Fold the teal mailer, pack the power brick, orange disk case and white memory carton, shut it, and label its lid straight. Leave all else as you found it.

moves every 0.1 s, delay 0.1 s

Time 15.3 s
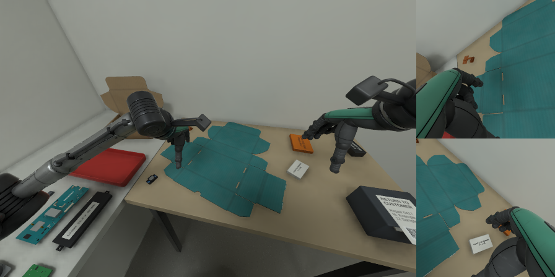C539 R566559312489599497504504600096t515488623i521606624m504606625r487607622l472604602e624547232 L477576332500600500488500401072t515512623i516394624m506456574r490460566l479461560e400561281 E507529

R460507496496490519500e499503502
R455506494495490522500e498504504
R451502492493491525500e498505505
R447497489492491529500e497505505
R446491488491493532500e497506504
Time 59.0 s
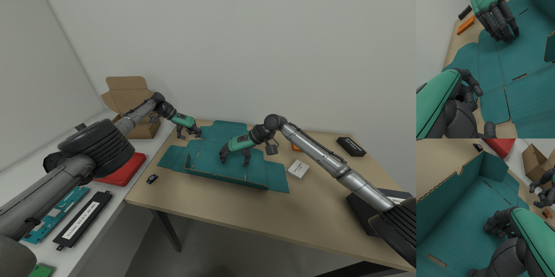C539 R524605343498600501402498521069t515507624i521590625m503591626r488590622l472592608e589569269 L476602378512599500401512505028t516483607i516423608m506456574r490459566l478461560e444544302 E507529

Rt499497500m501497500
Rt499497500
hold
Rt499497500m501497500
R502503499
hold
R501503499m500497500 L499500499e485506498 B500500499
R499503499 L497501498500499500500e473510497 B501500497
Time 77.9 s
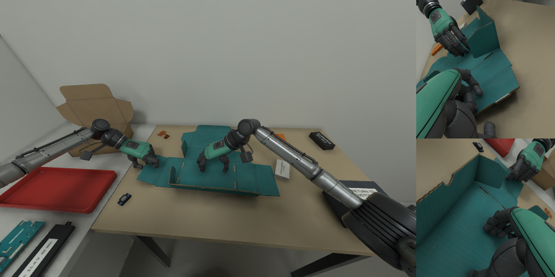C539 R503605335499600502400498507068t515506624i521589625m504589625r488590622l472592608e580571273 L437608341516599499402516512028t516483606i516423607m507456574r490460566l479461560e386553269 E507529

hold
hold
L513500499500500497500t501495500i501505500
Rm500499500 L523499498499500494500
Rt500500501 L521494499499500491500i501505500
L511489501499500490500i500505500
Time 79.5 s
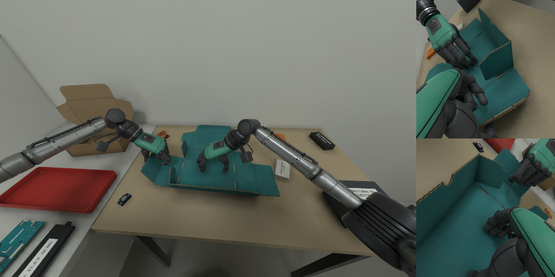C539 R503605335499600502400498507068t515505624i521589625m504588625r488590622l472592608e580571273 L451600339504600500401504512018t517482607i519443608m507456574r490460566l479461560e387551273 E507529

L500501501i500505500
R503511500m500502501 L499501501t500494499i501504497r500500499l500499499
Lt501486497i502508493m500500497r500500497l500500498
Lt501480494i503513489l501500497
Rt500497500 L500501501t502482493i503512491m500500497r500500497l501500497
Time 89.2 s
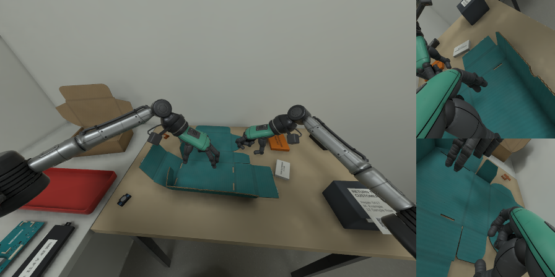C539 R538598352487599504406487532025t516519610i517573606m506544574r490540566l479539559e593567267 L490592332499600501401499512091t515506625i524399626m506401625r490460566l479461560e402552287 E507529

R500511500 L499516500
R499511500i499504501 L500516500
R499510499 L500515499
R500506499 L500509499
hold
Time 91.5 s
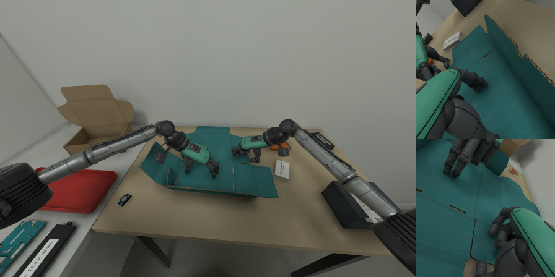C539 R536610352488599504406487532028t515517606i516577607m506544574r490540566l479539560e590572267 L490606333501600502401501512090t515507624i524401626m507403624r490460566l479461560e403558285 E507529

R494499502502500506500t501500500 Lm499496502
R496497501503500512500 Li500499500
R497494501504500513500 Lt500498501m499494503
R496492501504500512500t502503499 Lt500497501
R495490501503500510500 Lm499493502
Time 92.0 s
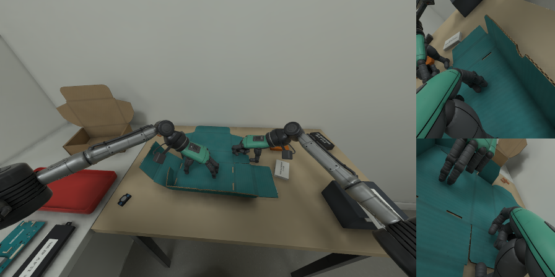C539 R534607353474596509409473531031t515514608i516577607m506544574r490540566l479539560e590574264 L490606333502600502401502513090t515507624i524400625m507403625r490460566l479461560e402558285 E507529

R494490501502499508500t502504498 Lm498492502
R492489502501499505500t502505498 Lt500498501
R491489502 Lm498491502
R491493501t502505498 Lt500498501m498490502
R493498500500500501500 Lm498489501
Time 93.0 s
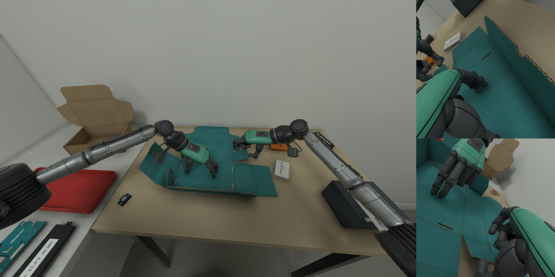C539 R533601353466593512412464530026t516519606i516577607m506544574r490540566l479539560e591575264 L489606333502600502401502513088t515505625i524400625m506404626r490460566l479461560e402558285 E507529

R491501501 Lm498485500
R487495503499499499500t503500500
R483491503499499497500t503500500 Lm498485499
R480491503498500496500 Lt499500499m498485499
R477494503498500495500t502500500e495492511 Lm498487499
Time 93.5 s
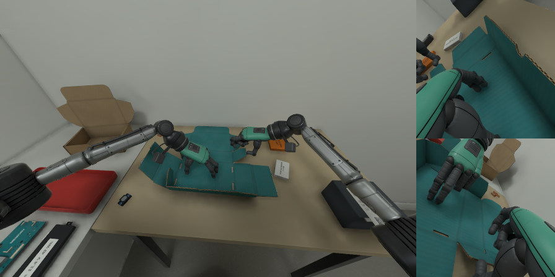C539 R530597354469594511410467529028t517518606i516577607m506544574r490540566l479539560e590574266 L489606333502600502401502512091t515505625i524400625m506399625r490460566l479461560e402558285 E507529

R474499503497500494500 Lm499490500
R472506503497500493500 Lm499491500
R472515503497500492500t501498501 Lm500492500
R475512505498500494500 Lm500493500
R479507504 Lt500501501m500495501
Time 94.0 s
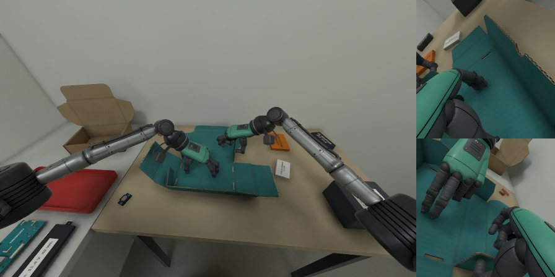C539 R518597354481598506407480530028t518517607i516577607m506544574r490540566l479539560e585569272 L490606333501600501401501512092t515505624i524400625m506396625r490460566l479461560e402557285 E507529

R481507503t499499500
R482509503 Lm500496501
R484511503t499500500 Lt499501500m500496501
R487512503t499500500 Lt499497501i500502501m500500501
R490512502 Lt500491501i500506501m500505500r500500498l500500498
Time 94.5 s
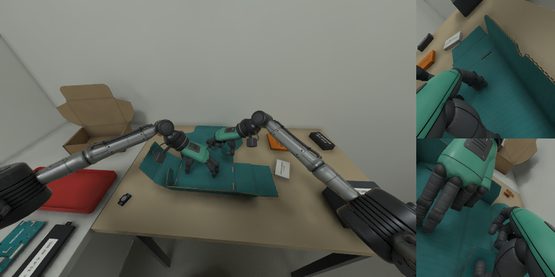C539 R509601355482598505407481530029t517516607i516577607m506544574r490540566l479539560e578570275 L490606333502600502401502512092t515505625i524400625m506397625r490460566l479461560e402557285 E507529

R493512502 Lt500484502i500509502m500509501r500500497l501500497
R494511502t499501499 Lt500476501i499511501m500512501
R496510502 Lt500479501i499508501m500511501r500500497l501499497
R497509501 Lt500485501i500506501m500508501r500500497
Lt500493501i500502501m500505501l500500498
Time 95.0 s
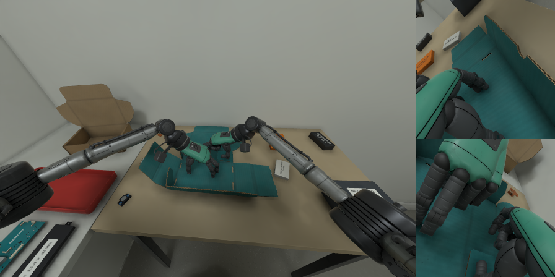C539 R505607356482598506407481530028t516517606i516577607m506544574r490540566l479539560e575571275 L490605333500600502401500512078t515497626i523406626m506403625r490460562l479461556e403557286 E507529

R500501501 Lt500499500i501500500m500503500r500500497l500500498
R503495501t500499500 Lt500502500i500498500m500501501l500500498
R509487501 Lt500504499i500497499r500499498l500499498
R516481500 Lt500505499m500499500
R523481499t501499500 Lt500506499i500497499r500499501l500500501
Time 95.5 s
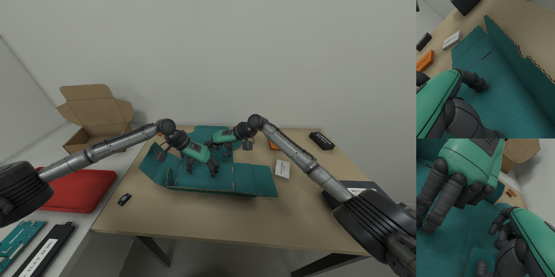C539 R508603355482598506407481530028t515517606i516577607m506544574r490540566l479539560e576571275 L490605333500600501401500512077t515496626i523405626m506403625r490459559l479460553e403557286 E507529

R529485499 Lt500506500r500500502l500500502
R528491501500500498500 Lt500507500i500498500r500500503l500500503
R521500506501499494500 Lt500506499r500500503l500500503
R514506511501499491500 Li500498500m500499501
R512509512501498490500 Lr500500502l501501502
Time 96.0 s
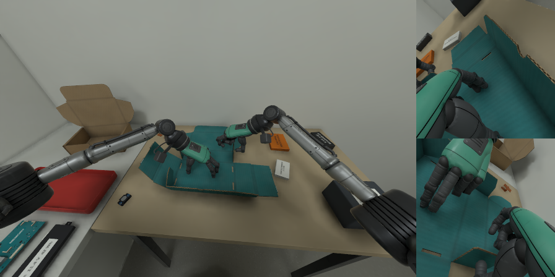C539 R520598356488599507405486529028t516517607i516577607m506544574r490540566l479539560e583568273 L490606333500600501401500512084t515502626i523403626m506402624r490459562l478460556e403557286 E507529

R511508511501498491500
R509506509501499493500
R506504507501500496500 Lm500499501
R502503503501500498500 Lt500502500
Lr500500501
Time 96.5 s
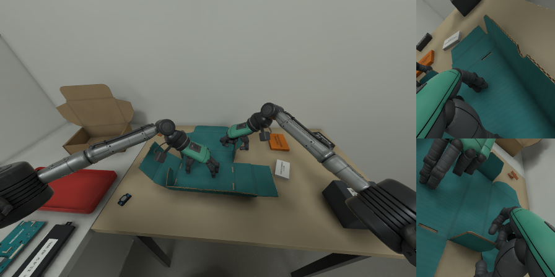C539 R526601360500600509404497528028t516517607i516577607m506544574r490540566l479539560e581564277 L490606333501600501401500512085t515502625i523403626m506402624r490459564l479461558e403557285 E507529

Ll500500501
hold
hold
R500501502 Lt500503499
R500502503
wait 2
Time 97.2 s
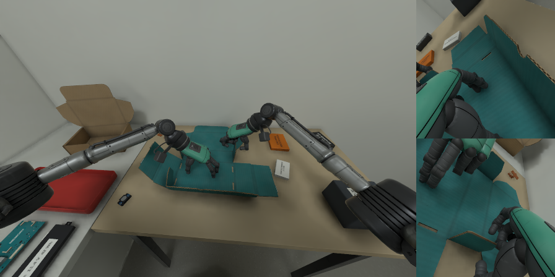C539 R525601361500600509404497528028t516517607i516577607m506544574r490540566l479539560e581565277 L490606333501600501401500512085t515502625i523403626m506402624r491459565l479461558e403557285 E507529

hold
Rt500505500i500495500
hold
Ri501495500
Rt501503500i501495500
Ri501495501
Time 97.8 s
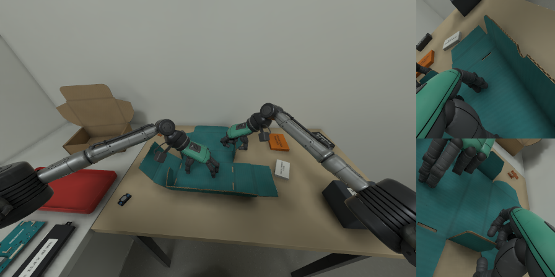C539 R525601361500600509404497528021t516521607i517572607m506544574r490540566l479539560e581564277 L490606333501600501401500512085t515502625i523403626m506402624r491459565l479461558e403557285 E507529

Ri500495501
Rt500503500i500495500
Rt500503500i500494500
Rt500504500i501494500
Rt501504500i501495500
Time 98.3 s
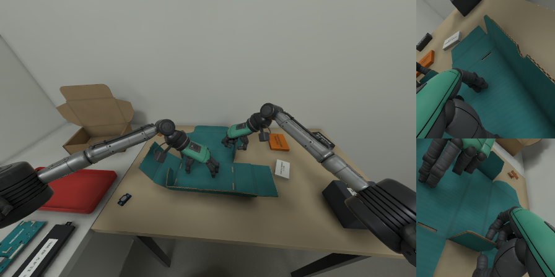C539 R525601361500600509404497528013t517525607i518563608m506544574r490540566l479539560e581564277 L490606333501600501401500512085t515502625i523403626m506402624r491459565l479461558e403557285 E507529

Rt501504500i501494500
Rt500504500i500494500
Rt500504500i500495500
Rt500504499i501494499
Rt500504499
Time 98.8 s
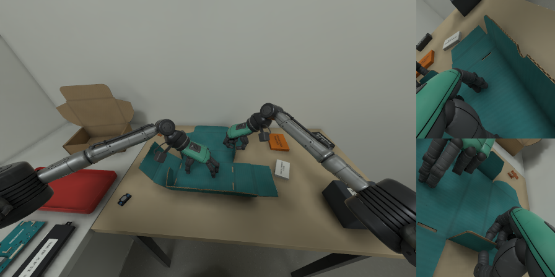C539 R525601361500600509404497528003t517532607i519555608m506544574r490540566l479539560e581564277 L490606333501600501401500512085t515502625i523403626m506402624r491459565l479461558e403557285 E507529

Rt500504500
Rt500504500
Rt500502500
Rt501505496i501494496m500500499r500500499l500500499
Rt502513492i503487491m500500497r500500497l501500497
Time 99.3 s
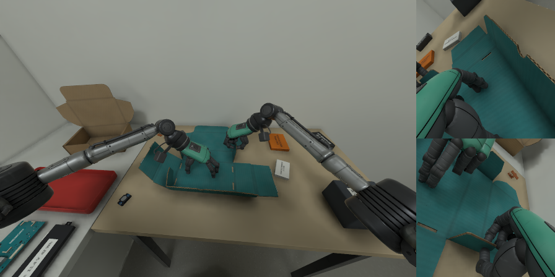C539 R525601361500600509404497528000t517536607i519552608m506544574r490540566l479539560e581564277 L490606333501600501401500512085t515502625i523403626m506402624r491459565l479461558e403557286 E507529

Rt502519488i504481486
Ri504482486m500500497r500500497
R501501501i505481486m500500497r500500497l501500497
Rt503518488m500500497
Rm500500497r500500497
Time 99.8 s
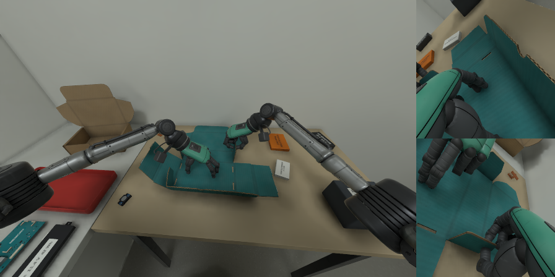C539 R525601361499600509404497527000t517537606i519552608m507544570r490540562l479539556e581565277 L490606333501600501401500513085t515502625i523403626m506402624r491459565l479461558e403557285 E507529

Ri505481485m500500497r500500497l500500498
hold
Rm500500497r500501497l500500498
hold
Rm500500497l500501499
hold
Rm500501498r499501499l500501499
hold
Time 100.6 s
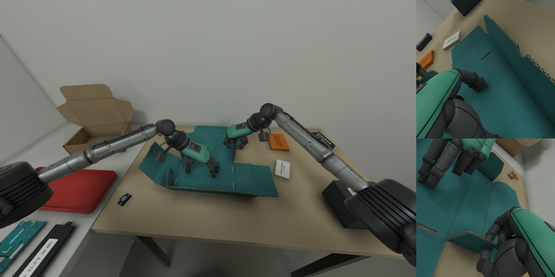C539 R525601361499600509404497527000t517537606i519552608m507544563r490541557l479540552e581565277 L490606333501600501401500512085t514503625i523403626m506402624r491459565l479461558e403557285 E507529

hold
Rt503518488r500502499l500501499
hold
R502501501
R502499499501500499500e507498498
R502497497504500499500
R502495495505501499500
R501493492507501499500
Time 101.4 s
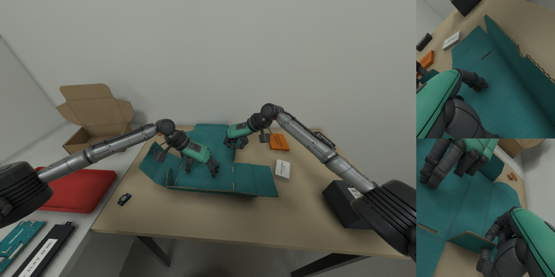C539 R525600360500599513404496527000t517537606i519552608m507545563r490543556l478541551e583564276 L490605333501600501401500513085t514503625i524403626m506402624r491459565l479461558e403557285 E507529

R501492490508500499500
R500491487509500499500
R499491485510501499500
R498491483511501499500i505481483
R498494481511500499500
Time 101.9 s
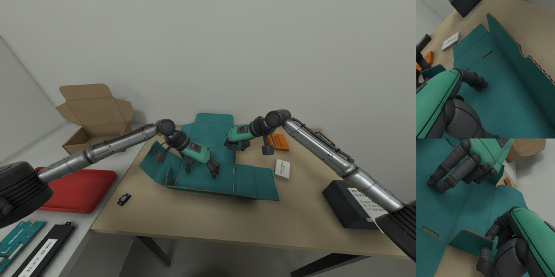C539 R525596354502596530404494527000t518537606i519551609m507545563r490543556l478541551e591568269 L490606332501600501401500513087t514503625i524402626m508401624r491459565l479461558e403557285 E507529

R497496481512500499500
R497498481511500499500
R497501481510500499500
R497504481510500499500
R496507482510499499500
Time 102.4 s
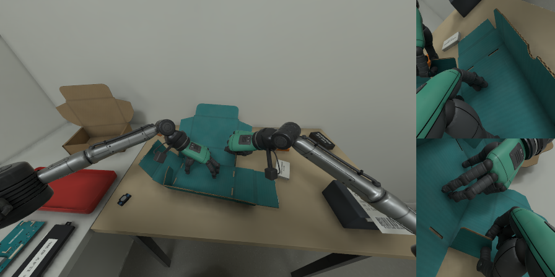C539 R524594345504587549404490526000t517537606i519551608m507545563r490543556l478541551e600571259 L490606332501600501401501513089t515505624i524401626m508400624r491459565l479461558e403557285 E507529

R497511484508499498500
R498512486507500499500
R498514489506500499500
R498514492504500499500
R499512495502500499500
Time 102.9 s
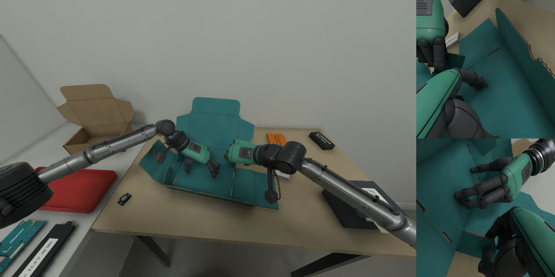C539 R523596339505578563404487524000t515537605i519551608m507545563r490543556l478541551e605574250 L490606333501600501401501513090t514505624i524401626m508400624r491459565l479461558e403558286 E507529

R500511497
hold
R500508501499499499500
R500508501
hold
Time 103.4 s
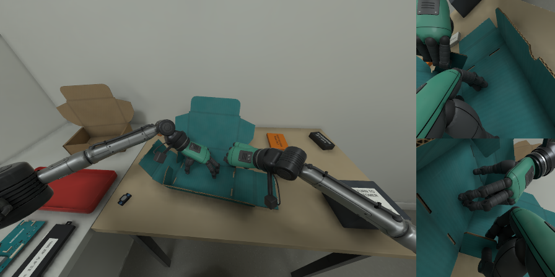C539 R523597338505576564404487523000t515537605i519551608m507545563r490543556l478541551e605575248 L490606333501600501401501513090t514505624i524401626m508400624r491459565l479461558e403558286 E507529

hold
Rt506518489
Re505491502
Re510480506
Re512475508
R500508501499500500500e510475509
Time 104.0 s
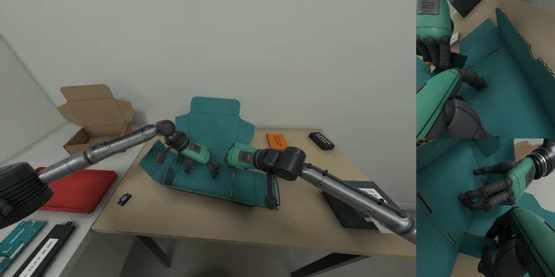C539 R523597338505576564403487523000t515537605i519551608m507545563r490543556l478541551e607571250 L490606333501600501401501513090t514505624i524401626m508400624r491459565l479461558e403558286 E507529

Re509475508
R501507501e507476508
Re505477508
Re504480507
hold
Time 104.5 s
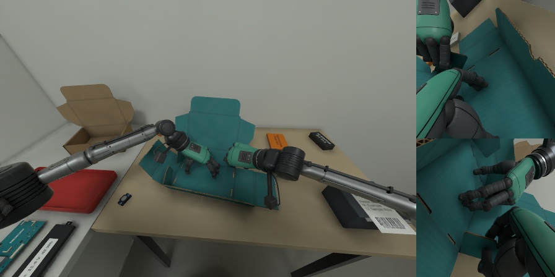C539 R523597338505576564404487523000t515537605i519551608m507545563r490543556l478541551e612557254 L490606333501600501401501513090t514505624i524401626m508400624r491459565l479461558e403558286 E507529

hold
hold
R500506503498500500500t504511494i503488491
R501504505496500500500t501502499i501498499
R501501510492500500500t500499500i500501500
R502495514490500500500t500498500
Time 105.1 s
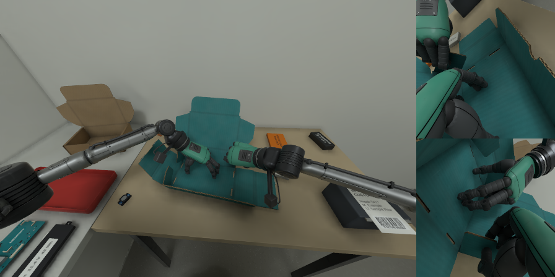C539 R523597339505578563404487523000t515537605i519551608m507545562r490543556l478541551e612554256 L490606333501600501401501513090t514505624i524401626m508400624r491459565l479461558e403558286 E507529

R502478517488501502500t500497500i499503500
R500463517487503504500t500497500i499503500e493476516
R499466513488507506500t501493502i499510500m500499503r500498502l500499501
R497480508490511508500t500489501i498515500m500500504r500499504l500499503
R497491504491514509500t501485502i498518500m500500506r500497505l501498506
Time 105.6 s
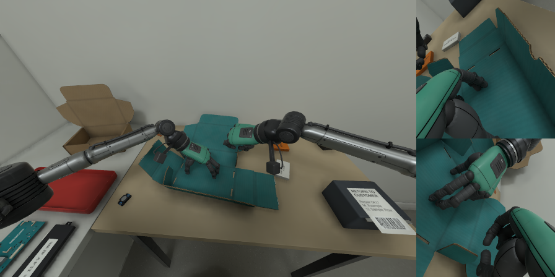C539 R523585345503589545406488531003t515532606i519556608m507545563r490543556l478541551e609545263 L490606333501600501401501513090t515505624i524401626m508400624r491459565l479461558e403558285 E507529

R497496502492515509500t499489501i498513500m499500506r500499506l500500504
R497498502493515509500t501495500m499500506l501500502
R497498502493515509500t501500499m500499505r500501504l500500502
R497498501492514509500i500501500r500500502
R497498501492514509500m500499502r500500502
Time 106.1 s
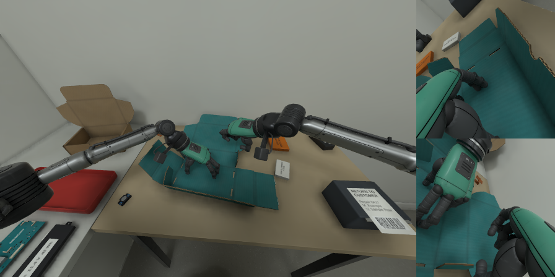C539 R521582345498595531420479556026t516518607i516574608m506544572r490541564l478540556e607546264 L490606333501600501401501513090t515505624i524401626m508400624r491459565l479461558e403558285 E507529

R497499501492515509500l500500502
R497499502493515509500r500500501
R497498502493514509500l501500501e499500501
R497498501492514510500l501500501
R498498501492515510500
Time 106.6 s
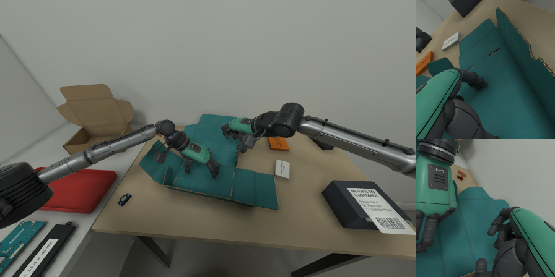C539 R519581344488597520442477578025t517519606i516574608m506543574r490540566l478540559e607547265 L490606333501600501401501513090t515505624i524401626m508400624r491459565l479461558e403558285 E507529

R498499501492515509500
R497499501492514509500
R497498501492514509500
R498499501492515509500
R497499501493515509500
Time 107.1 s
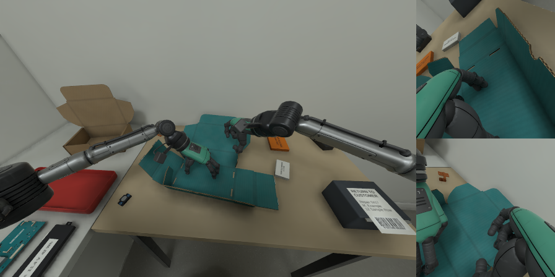C539 R518579344475596510468482593025t517519606i516574608m506543574r490540566l479540560e605549266 L490606333501600501401501513090t515505624i524401626m508400624r491459565l479461558e403558286 E507529

R497499501493514509500
R497499501492514509500
R498499501492515509500
R498499501492515509500e498500502
R498499501492514509500
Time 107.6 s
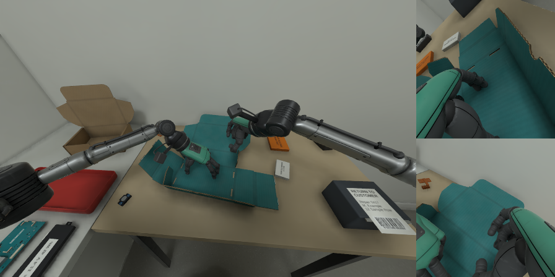C539 R516578343461592506497492600025t517519606i516574608m506543574r490540566l479540560e604551267 L490606333501600501401501513090t515505624i524401626m508400624r491459565l479461558e403558286 E507529

R497499500492514509500
R497500500492515509500
R497499500493514509500
R498499501494511507500
R499500501496508505500
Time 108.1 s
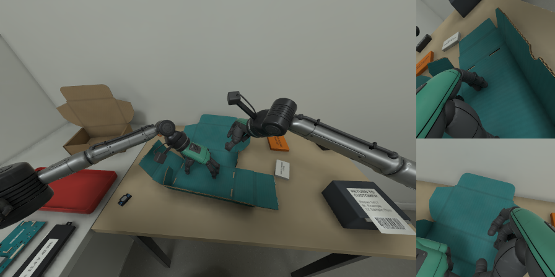C539 R514577342447585506524508597025t517519606i516574608m506543574r490540566l479540560e602553268 L490606333501600501401501513090t515505624i524401626m508400624r491459565l479461558e403558286 E507529

R499500502498504503500
hold
R500501502499500500500
hold
hold
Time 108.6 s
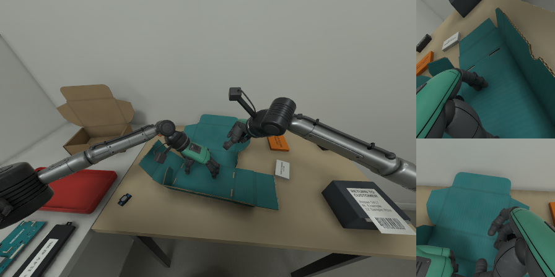C539 R513576342444582507530513594025t517519606i516574608m506543574r490540566l479540560e602553268 L490606333501600501401501513090t515505624i524401626m508400624r491459565l479461558e403558286 E507529

hold
Rt500496505i499507503m500501505r500500501
Rt500483513i500525507m499512524r499501515l501498505
Rt500466512i502543503m498546540r496523541l499506529
Rt499454499i504543497m498577530r494564545l494539545
Rt498461488i505528493m499575509r496588522l490580524
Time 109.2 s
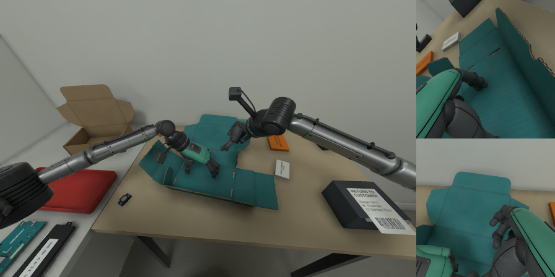C539 R513576342444582506530513594077t517495620i517608615m505568609r488549596l479539578e601553268 L490606333501600501401501513090t515505624i524401626m508400624r491459565l479461558e403558286 E507529

Rt498477487i504515494l490578496
Rt499492493i502506497r503533489l495548478
Rt500498497r503509494l500515485
R500502501500501500500t499500498
R501510500500503500500t498500499
